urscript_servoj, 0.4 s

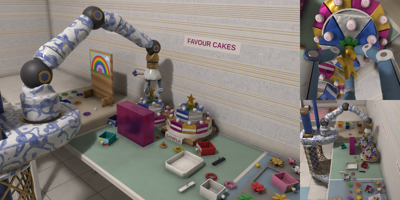R joints -8 50 -24 77 19 60 -26, 607 -70 915, -4 -2 -100, 99 12 -4, 21, tips 0 -20 146, 15 8 145, -16 8 145. Torso joints 557. Base. Camera -321 -969 1391, 67 65 -36, 70 -71 2
servoj([-0.1318, 0.8678, -0.4158, 1.3385, 0.3362, 1.0416, -0.4501])
rq_move(217)
set_thumb([0.000, -0.020, 0.146])
set_index([0.015, 0.008, 0.145])
set_middle([-0.016, 0.008, 0.145])
set_torso([0.557])
set_base([0.000, 0.000, 0.0000])

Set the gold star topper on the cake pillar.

servoj([-0.1303, 0.8780, -0.4120, 1.3401, 0.3388, 1.0296, -0.4504])
rq_move(245)
set_thumb([0.000, -0.007, 0.140])
set_index([0.004, -0.002, 0.139])
set_middle([-0.004, 0.000, 0.138])
set_base([0.000, 0.000, -0.0001])
